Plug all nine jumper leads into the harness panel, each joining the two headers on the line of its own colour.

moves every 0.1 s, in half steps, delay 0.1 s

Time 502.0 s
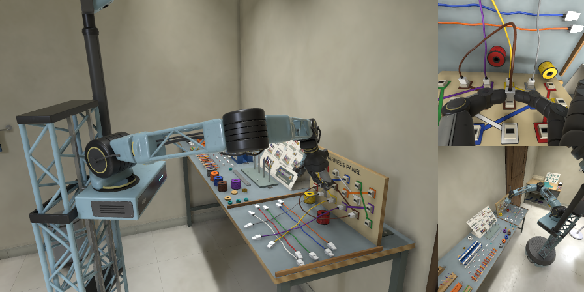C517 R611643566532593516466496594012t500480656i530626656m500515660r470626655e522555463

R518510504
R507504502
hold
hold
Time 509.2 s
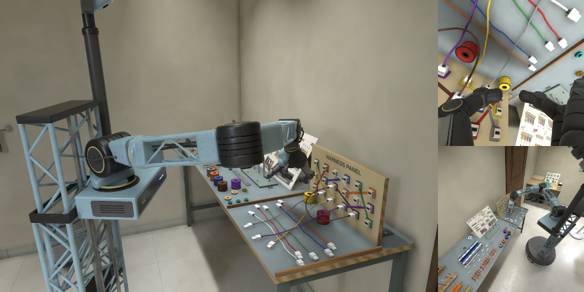C517 R578641577516592537412496547029t500472658i530622659m500525660r470617664e517561449

R403566532503440503500e505570490
R405568531503442503500r500505496e509572501
R405568531503442501500r500506495e508568505
R410564529503444501500e511564513
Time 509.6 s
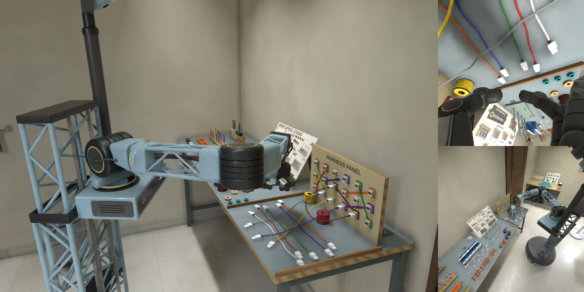C517 R560653583500591541401495511029t500472658i530622659m500525660r470617664e517572448

R420556525501450502500r500505496e513554519
R437542521501460502500r500505496e511538519
R454536515501472502500r500505496e508536516
R476516509501484502500r500503497e508518510
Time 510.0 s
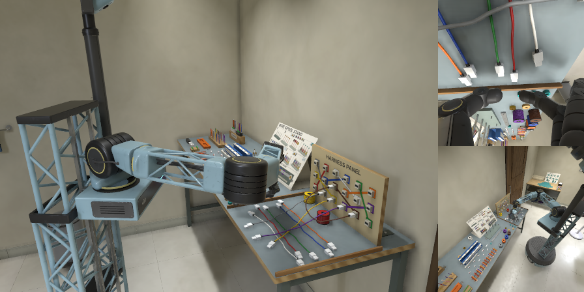C517 R544665588486591540403495477029t500472658i530622659m500525660r470622659e520583451

R489506504
hold
hold
R499500498
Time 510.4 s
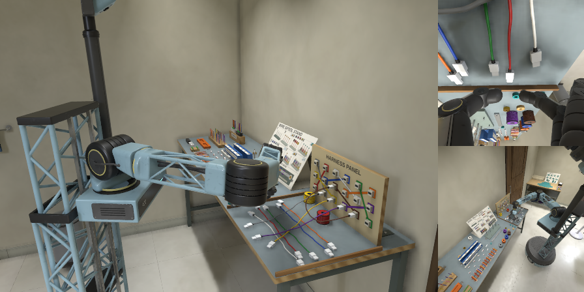C517 R542666589483590539404494473029t500472658i530622659m500525660r470624657e520585452

hold
R500502500500498500500
R500514506500494500500
R498530511500492500500
R499540513500492500500
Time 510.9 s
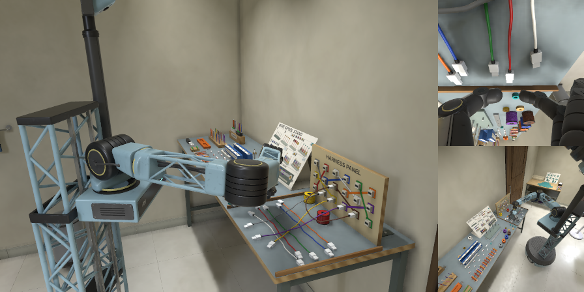C517 R541668590482590539405494470029t500472658i530622659m500525660r470625657e521587454

R498542511
R498534507500498500500
R500522500
R504510488
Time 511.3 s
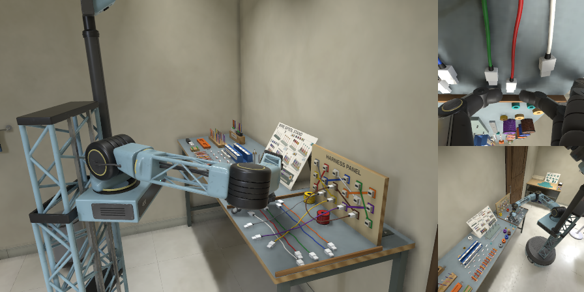C517 R541676592481590538406494467029t500472658i530622659m500525660r470625657e522590457

R507506478i500502498
R508506476i500502498
R508506480e489510483
R504506488t500500501i500502497
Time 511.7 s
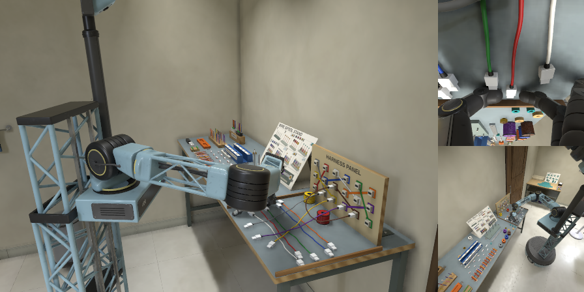C517 R542677588481590538406494467029t500473657i530623658m500525660r470625657e521591454

hold
Ri500503497
Ri500503496
Rt500501501i500502497m500498500
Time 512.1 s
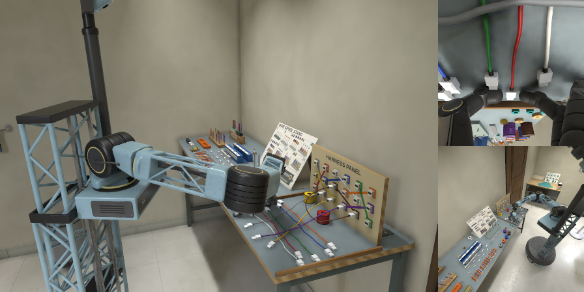C517 R543677588481591538406494467028t500473657i530623658m500525660r470625657e521591453

R499510496t500504501i500501498m500495500
R499512496
Rm500495500
Rt500503501m500495500
Rm500495500
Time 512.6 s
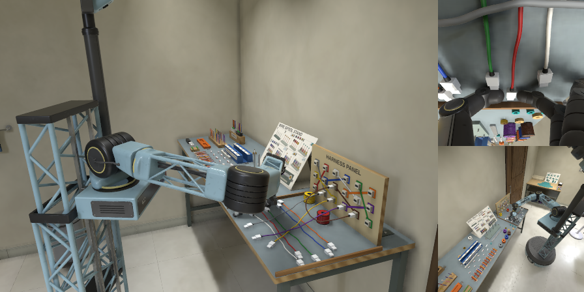C517 R543677587481591538406494467020t500476657i530623658m500519660r470625657e521591453

Rt500503501m500495500
Rt500503501m500495500
Rt500503499i500501499m500494497r500499501
Rt500513493i500498502m500479486r500494505
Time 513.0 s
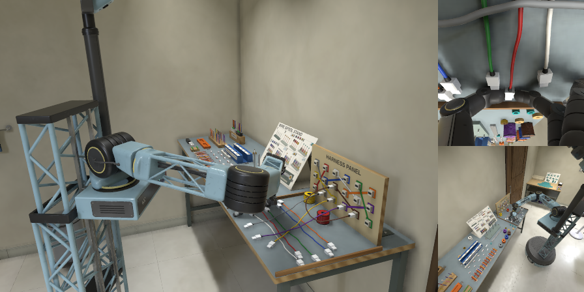C517 R543677587481591538406494467014t500477657i530623658m500515660r470624657e521591453

Rt500521487i500494505m500468474r500493506
R497508497t500524486i500490508m500465472r500492506
R499502496t500525486i500489509m500464472r500492506
R500492500t500525485i500488509r500492506
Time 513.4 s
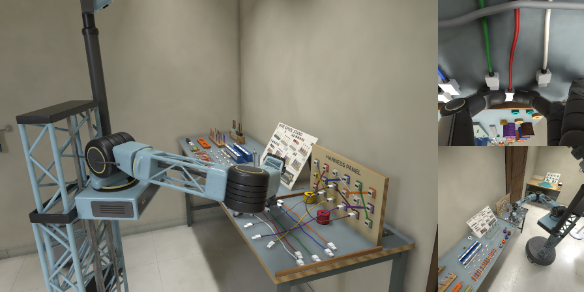C517 R542677587480591537406492467011t500479656i530621661m500514659r470617663e521591454

R501478502i500489508m500463471r500492505
R500464500m500462469r500492505
R500458500i500497502r500492505e496480489
R500460500t500523485m500464471r500492505e495486491
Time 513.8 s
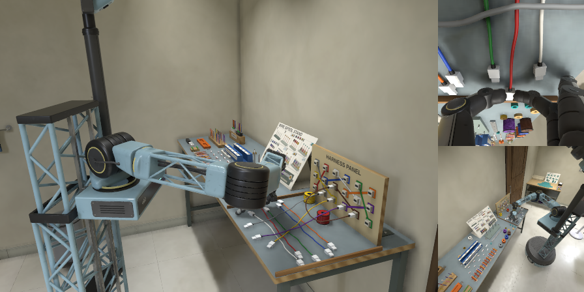C517 R542671587480591538406493467011t500480657i530605672m500514660r470607670e521588453

R500468500t500520488i500502498m500467476r500492505
R500480500t500518489m500470479r500492504
Rt500515491i500502499m500474483r500493503
Rt500512493i500503498m500479487r500495502
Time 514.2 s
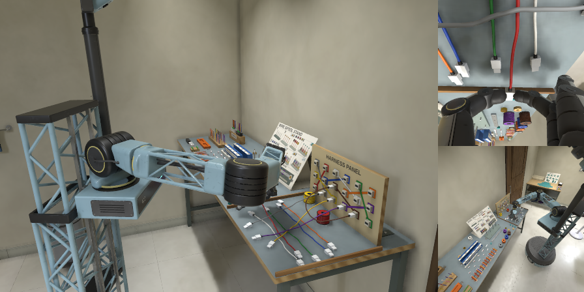C517 R542666587481590538406494467011t500480657i530601674m500514660r470597676e520585452

Rt500511494i500505497m500480488r500496501
hold
Ri500509493r500508496
Ri500513490r500521488
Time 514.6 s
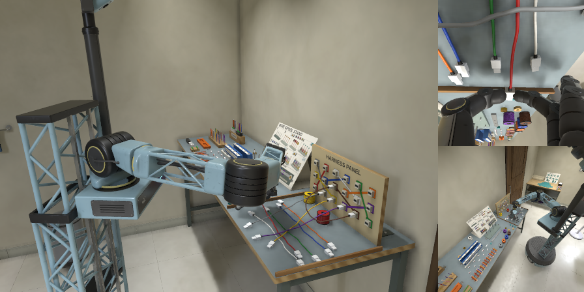C517 R542666587481590538406494467011t500480657i530607671m500514660r470594676e520585452

Ri500515489r500524486
Ri500515488r500521485
Rr500515489
Rm500481489r500510492
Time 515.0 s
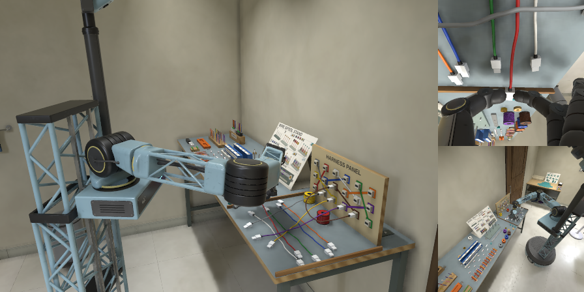C517 R542666587481590538406494467011t500480657i530624657m500514660r470621660e520585452

hold
hold
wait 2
R495496517
R488490536502500499500
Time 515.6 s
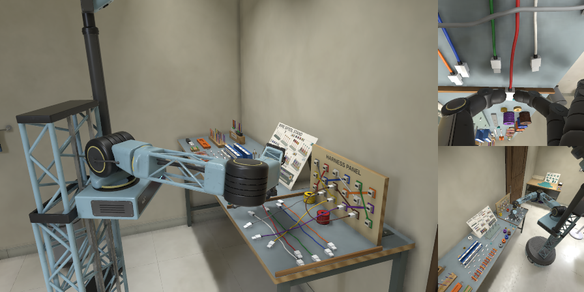C517 R542666587481590538406494467011t500480657i530626656m500514660r470626656e520585452

R478482566e522496543
R473476587503500501500e531498565
R466468604503500501500e536488579
R464460609504500500500e534482586
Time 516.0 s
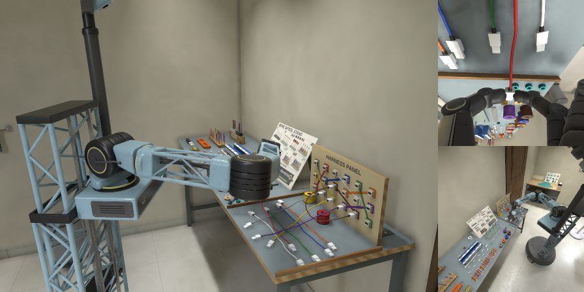C517 R538663600481590539406494467011t500480657i530626656m500514660r470626656e525584461

R463452608e529476585
R466442604e526472588
R470428597
R474414584
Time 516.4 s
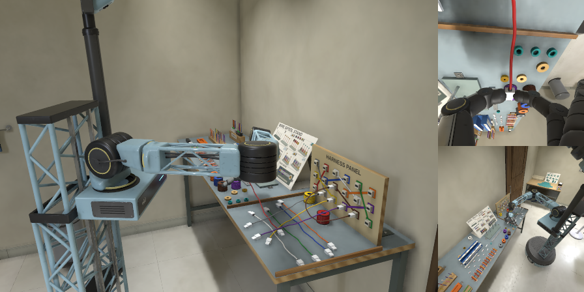C517 R531653622480589541406494467011t500480657i530626656m500514660r470626656e531579480

R480398561502502499500e506446551
R487386539502504499500e500446528
R495378515503504501500e493438511
R500376496501504502500e489434493
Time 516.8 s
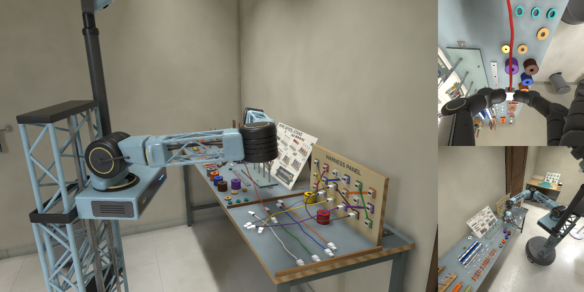C517 R527629637482589542405495469011t500480657i530626656m500514660r470626656e532563492

R509380473500508500500e484438474
R516388451500512500500e478440453
R524406427500516500500e473452427
R529422410501518502500
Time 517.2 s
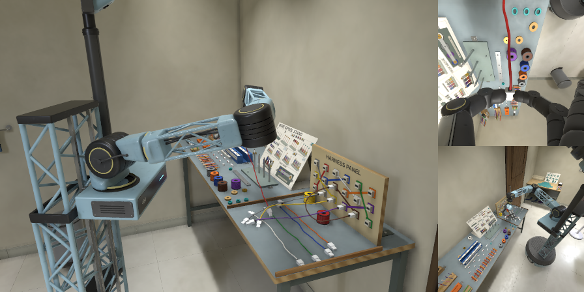C517 R529604630485589543403495475011t500480657i530626656m500514660r470626656e528551483

R533436398501520502500
R531442395500524500500e454466400
R521446396500534500500e444458399
R511446402500546500500e430438404
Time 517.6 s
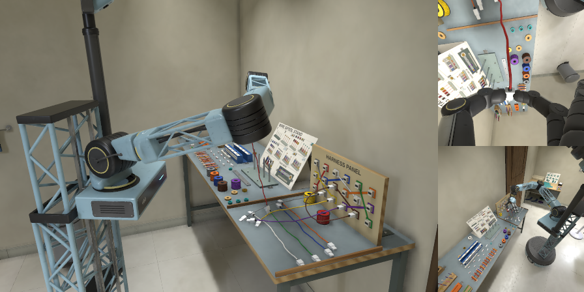C517 R535592611491589545401495489011t500480657i530626656m500514660r470626656e521545467

R492450415498558501500e420416417
R477456432499566503500
R468468448499568503500
R466474453498566501500e404384476
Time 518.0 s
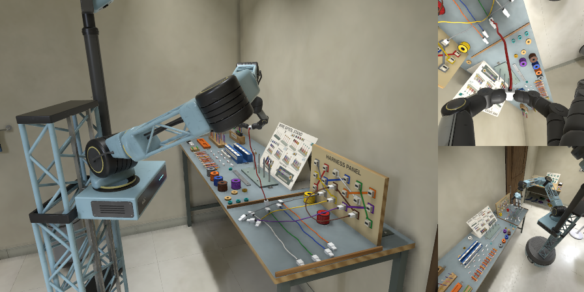C517 R534581592512589545407495536011t500480657i530626656m500514660r470626656e499522447

R467482452498566501500e402390489
R474488448500568500500e399396497
R480500441500566500500e401406505
R487514437499562503500e410418510
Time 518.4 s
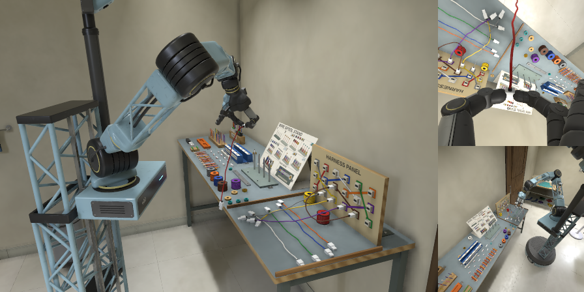C517 R528577581532589533435495576011t500480657i530626656m500514660r470626656e478500446

R496542442499554503500e435434520
R509568454498544501500e465452532
R541574485500528500500e512478545
R576564516e557506551
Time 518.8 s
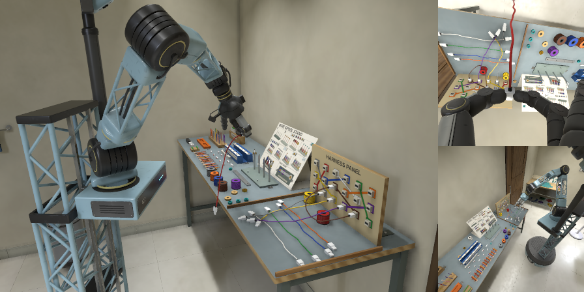C517 R528586570541589520464495593011t500480657i530626656m500514660r470626656e469490450

R601546537e581526553
R612530544e585538552
R614522547e585544550
R614524549e583548550
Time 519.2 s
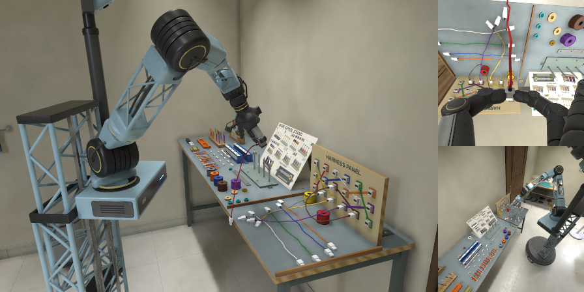C517 R547596576541589518469495595011t500480657i530626656m500514660r470626656e484494460

R612538548e583556552
R605552547e581562551
R598566545e576566551
R588578542e572572550
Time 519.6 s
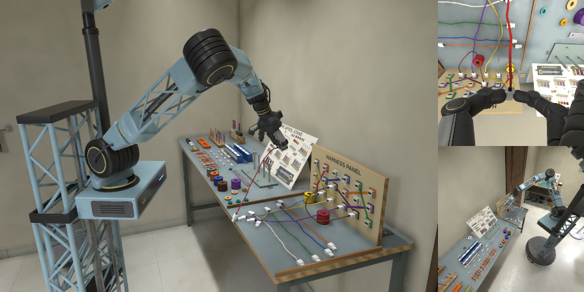C517 R573606587541589518469495595011t500480657i530626656m500514660r470626656e505509474

R580588538499498498500e569576547
R572594533498496501500e563580543
R562602528498494501500e557582539
R554606525497492503500e552582536
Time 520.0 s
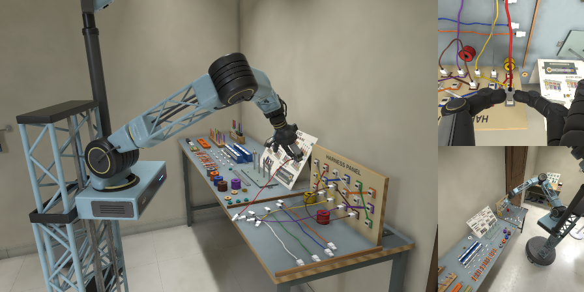C517 R589624594540590518468495595011t500480657i530626656m500514660r470626656e518526483

R546604521497492503500e545580535
R539602518498494501500e538574533
R531598514498496501500e531570527
R528586511500496500500e525562523
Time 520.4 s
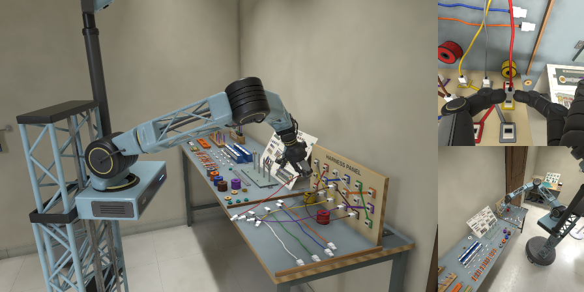C517 R598646598537591517464497593011t500480657i530626656m500514660r470626656e527542490

R520568508e519550516
R512546504e511530513
R503524503e507518506
R503508501
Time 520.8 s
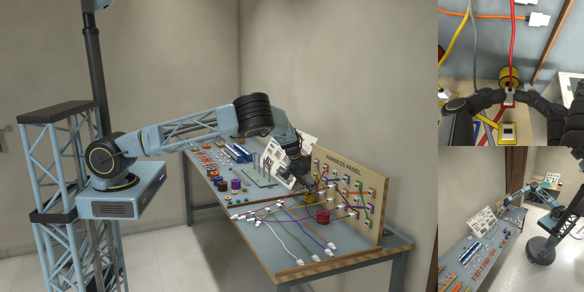C517 R602658599536591518463497593011t500480657i530626656m500514660r470626656e529548492

R500502500
hold
hold
hold
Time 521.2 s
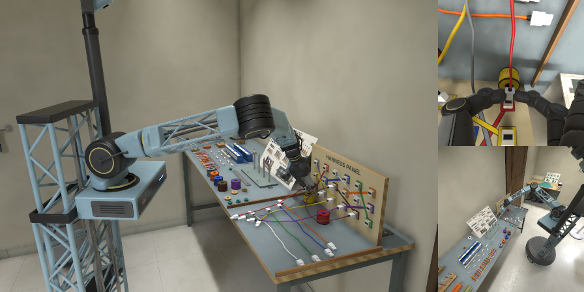C517 R602660600537591518463497593011t500480657i530626656m500514660r470626656e530549492

R507498502
R512498504
R512500504
R510502503
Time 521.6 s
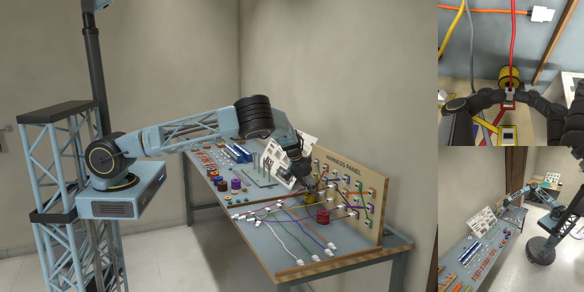C517 R604660600537591518463497593011t500480657i530626656m500514660r470626656e530550494

R510502503499500498500
R510504503
R510504503
R509502501
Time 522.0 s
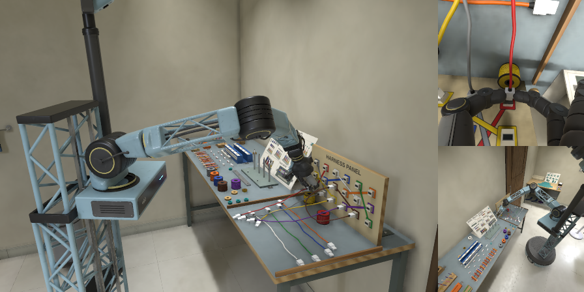C517 R606660601537591518463497593011t500480657i530626656m500514660r470626656e530551495

R510500503
R515500505
R515500505
R515500505
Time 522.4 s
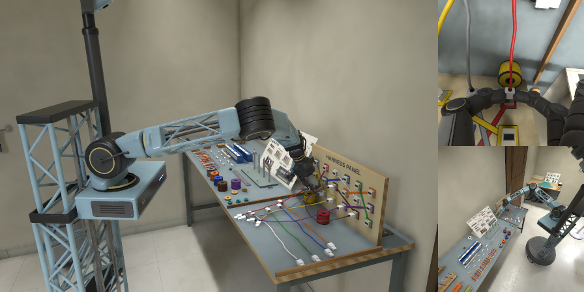C517 R608660601537591518463497593011t500479657i530626656m500514660r470626656e531552496

R510500505
hold
R508502504
hold
Rt500509496m500485493
R506502500t500503499m500494498
R506502498t500499500m500499500
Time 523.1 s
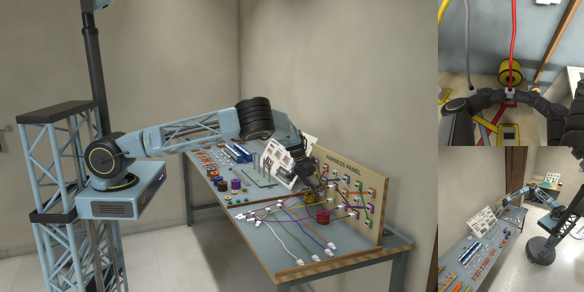C517 R608660602537591518463497593012t500479657i530626656m500514660r470626656e531552496

Rm500501500
R501502497t500499500
R488506496501502502500t500499500e499502492
R476508494500504500500t500497500m500501499e498500490
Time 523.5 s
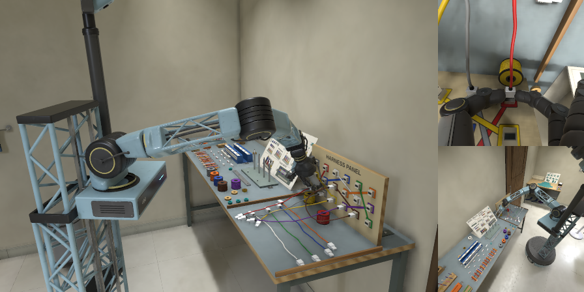C517 R609660601537591518463497593016t500478657i530626656m500517660r470626655e531552496

R472510493500506500500t500495500m500502499
R476506492
R485502495t500498500m500503500
R495500498t500501500i500499501m500503500r500499501
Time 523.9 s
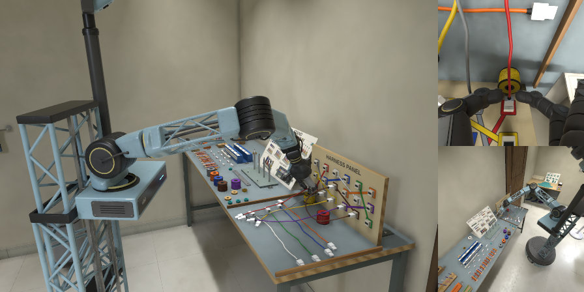C517 R603662600538591517466497594022t500474657i530626656m500519660r470626655e530551494

Rt500503501
hold
Rm500499501r500499501
Rt500505500m500496500
R497500499t500505500m500495500
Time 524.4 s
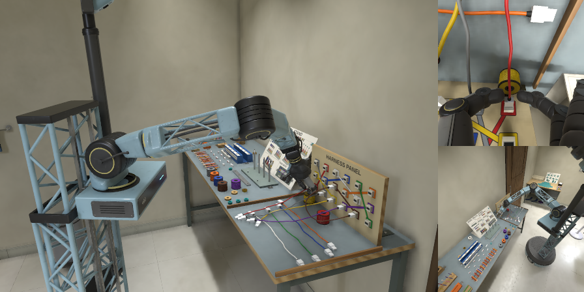C517 R603662600538591517466497594021t500476658i530625657m500521660r470625656e530551494

Rm500495500
R500500500t500504500m500495500
Rt500503500m500495500
R503500501t500504500m500495500
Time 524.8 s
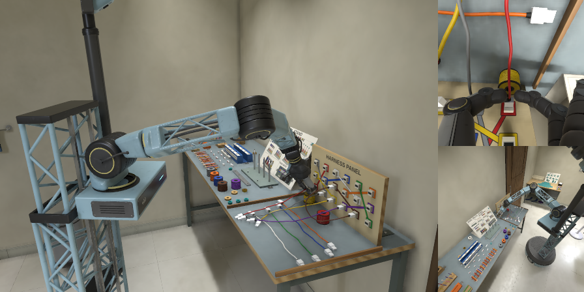C517 R603662600538591517466497594009t500481658i530625657m500514660r470625657e530551494

R504498500t500504500m500495500
R505498502t500504500m500495500
R510500503t500504500m500495500
R515500505t500504497i500499501m500493496r500499501
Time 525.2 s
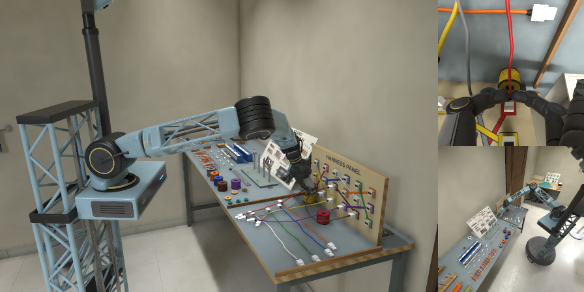C517 R604662600538591517465497594002t500485658i530625657m500510660r470625657e530551495

R519498506t500514491i500496503m500477485r500494505
R522496509t500523484i500493506m500466472r500493506
R525496510500500500500t500525483i500493506m500464469r500492506
R525496510i500492506r500492506
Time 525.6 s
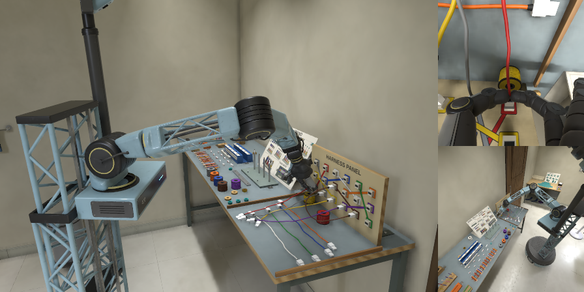C517 R605662600538591517466497594000t500486656i530621660m500508659r470620661e530551496

R526494512i500492506r500492506
R528494511t500523485i500492506m500465471r500492505
Ri500492505r500492505
Ri500493505r500492505
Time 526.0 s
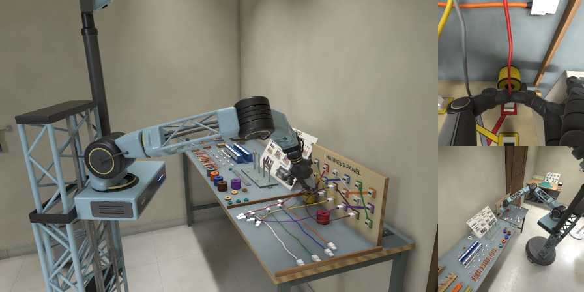C517 R605663601538591516467497594000t500487655i530612667m500508658r470611668e531552496

Ri500496502r500492505
Ri500497502r500492505
Ri500501499r500494503
hold
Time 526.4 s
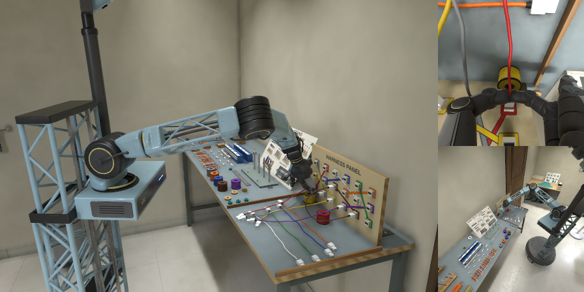C517 R605663601538591516467497594000t500487656i530603673m500508658r470601674e531551496

hold
R529492510r500497501
hold
hold
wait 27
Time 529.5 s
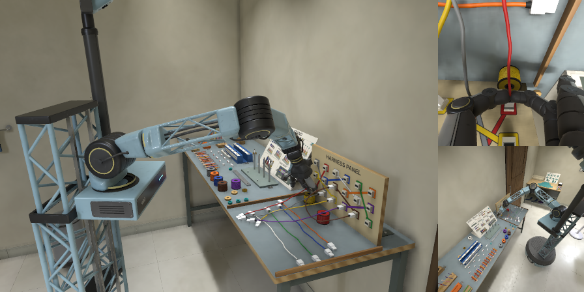C517 R605663601539591516467497594000t500487656i530603673m500507657r470595676e531551496

hold
hold
hold
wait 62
R517496506i500504498m500465472
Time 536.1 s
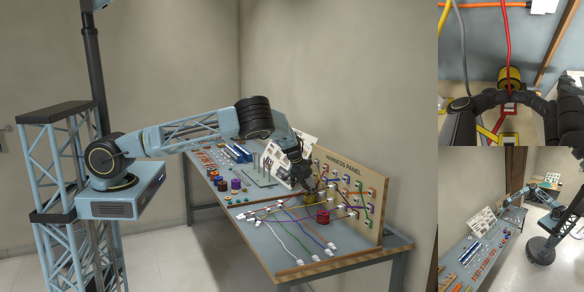C517 R605663601539591516467497594000t500487656i530603673m500507657r470595676e531551496

R507500502t500519488i500507495m500470478r500504498e502506499
R503498501t500507496i500507495m500488492r500516491e502510493
R497494499t500495501i500512491m500506501r500524486e500504494
R492480496t500492502i500512491m500511503r500520487
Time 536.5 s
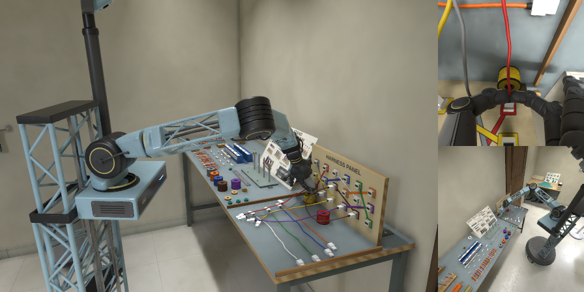C517 R605662601538591517466497594000t500485657i530611668m500509658r470609669e531551495

R483464494499504503500t500492501i500512490m500512502r500515488
R466450483499522503500i500509492r500506495
R452450475499544503500t500498500m500503500r500509492e482440504
R447460471500560504500m500499500r500505496e484444514
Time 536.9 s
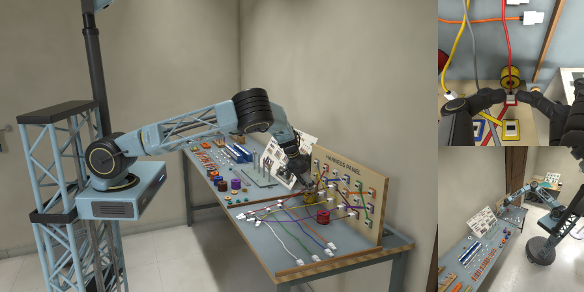C517 R599653597540591510481497598018t500479657i530624658m500520660r470622660e528542495

R446474469500568504500r500503497e486454526
R447482466500574504500t500501501m500499500e488460532
R444482465500580506500e489466534
R444478465500584506500e491470533
